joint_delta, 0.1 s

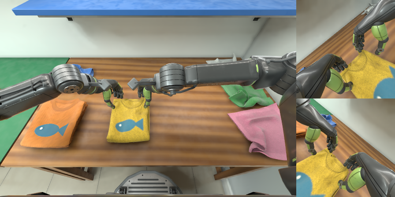R joints 92 29 -97 118 -124 63 -97, 427 20 61, -10 18 -98, 94 34 -4, 45, tips 15 17 124, 21 77 125, 4 77 125, -13 78 122, -28 80 109. L joints 65 57 -68 125 61 -67 52, 428 136 55, -11 -18 -98, -94 34 5, 45, tips 15 -17 124, 21 -77 126, 4 -77 126, -12 -78 122, -27 -79 109. Torso joints 305. Base. Head 0 52. Camera 98 1 487, 62 0 -78, 0 -100 0

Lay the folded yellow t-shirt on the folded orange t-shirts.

R497499498500496499501501t500500500i500500500m500500500r500500500 L498500499500497501500499t500500500i500500500m500500500r500500500l500500500 B500500500 E501500
